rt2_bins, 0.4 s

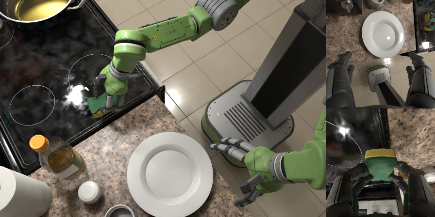R 729 -216 93, 44 -10 -89, 21 98 0, 43, tips 18 -29 147, 18 30 147, -18 27 147, -18 -27 147. L 585 191 207, 27 -35 -90, -18 -93 31, 126, tips 18 74 147, 18 -74 147, -18 -74 147, -18 74 147. Camera 798 197 877, -24 -33 -91, -81 58 0

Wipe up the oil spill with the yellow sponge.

0 123 58 118 127 129 128 198 128 128 128 128 128 128 128 129 129 128 127 128 128 128 128 128 128 128 0 128 128 128 128 128 128 128 128 128 128 128 128
